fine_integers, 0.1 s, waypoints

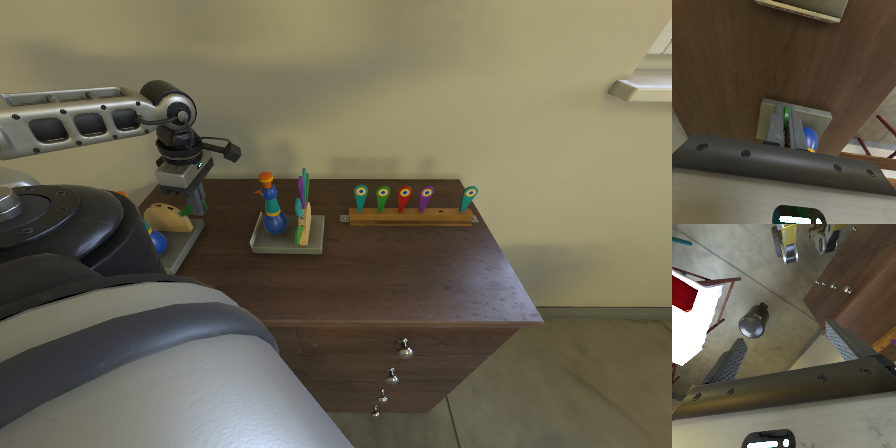R 280 -196 352, 0 0 -100, 0 100 0, 110. L 197 558 91, -9 10 -99, -75 -66 0, 4. Base. Head 45 44. Camera 99 58 445, 52 51 -69, 70 -71 0
28001,-19557,35158,-11,-31398,-1,11000,19668,55783,9131,-28068,12700,1910,425,0,0,0,7773,7627

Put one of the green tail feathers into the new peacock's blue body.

27996,-19537,35166,-11,-31398,3,11000,19628,55783,9039,-28070,12655,1919,0,-2,2,2,7751,7628
